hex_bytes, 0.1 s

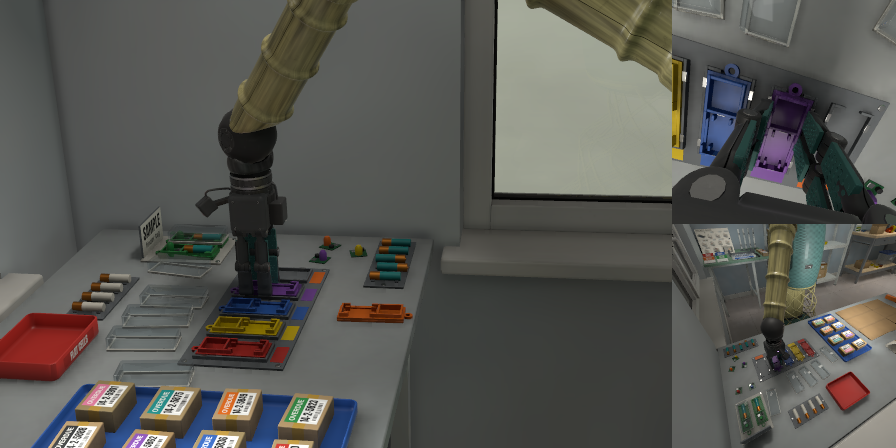R -144 625 1444, 1 100 0, 18 0 98, 35. Base. Camera 655, -1 35 94, 100 4 0

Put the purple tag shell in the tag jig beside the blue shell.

800800821800800800CEA800800800
